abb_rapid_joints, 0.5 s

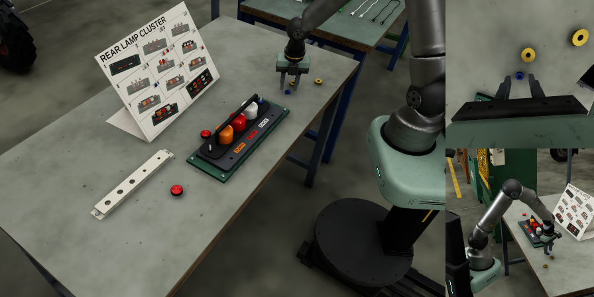R joints 67 29 40 121 -30 40 85, 398 -234 30, 0 0 -100, -100 3 0, 37. Torso joints 462. Base. Camera 566 834 810, 5 -69 -73, -100 -7 1
MoveAbsJ [67.1,29.4,40.4,120.7,-29.5,39.8,84.8], vmax, fine, tool0;
g_MoveTo 37.5;
Set_torso [461.7];
Set_base [0.0,0.0,0.0];

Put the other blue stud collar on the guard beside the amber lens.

MoveAbsJ [65.6,30.9,38.6,121.1,-31.0,38.0,86.0], vmax, fine, tool0;
Set_base [-0.2,0.1,0.0];
